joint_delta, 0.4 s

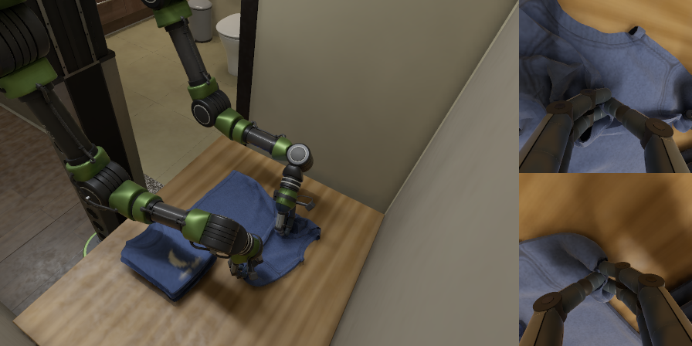R joints -6 16 85 29 -73 132, 603 -117 27, 0 -1 -100, -61 -79 1, 0, tips 0 -9 144, 12 1 145, -12 1 146. L joints -3 20 74 57 -81 88, 635 59 32, 20 -29 -94, 0 -95 30, 0, tips 0 6 144, 12 -2 146, -12 -3 147. Torso joints 632. Base. Camera 800 -507 903, -30 61 -73, 85 52 9

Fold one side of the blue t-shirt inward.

R500500500500500500501t500530481i500477486m500474484 L500500500500500500529t500519502i500479501m500480500 B500500500
